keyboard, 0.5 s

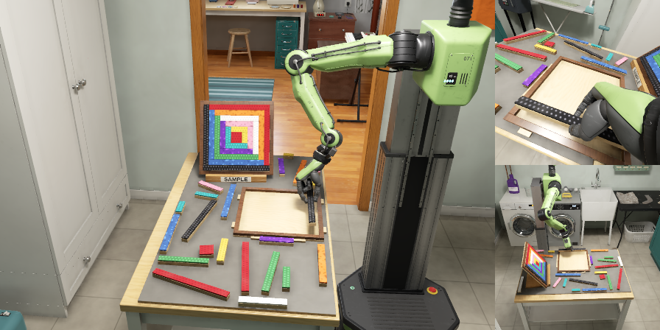R 221 875 1386, 18 92 -36, -97 23 9, 7, tips 16 31 124, 16 62 125, 7 45 63, -10 43 55. Base. Camera 946, 0 47 88, 100 0 0

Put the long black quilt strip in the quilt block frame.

> d2 f17 w2 i1 e1 j1 x7
